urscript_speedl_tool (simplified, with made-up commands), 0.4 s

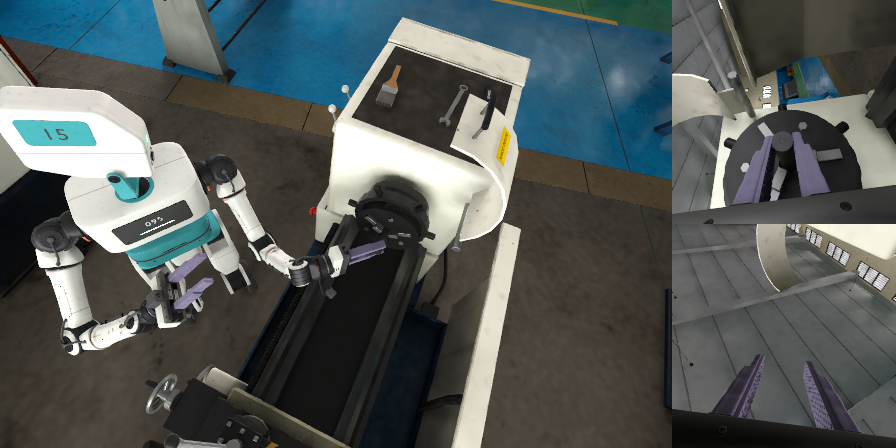R -248 748 291, 69 -65 30, -40 1 92, 54. L 211 931 452, 93 1 36, -1 100 0, 24. Camera 2081, 7 87 49, 100 -8 0

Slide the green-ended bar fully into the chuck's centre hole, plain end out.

right: speedl(in_tool([0.000, 0.000, 0.000, 0.00, 0.00, 0.00]), a=5)
right: rq_move(147)
left: speedl(in_tool([-0.013, 0.001, 0.012, 0.00, 0.00, 0.00]), a=5)
left: rq_move(255)
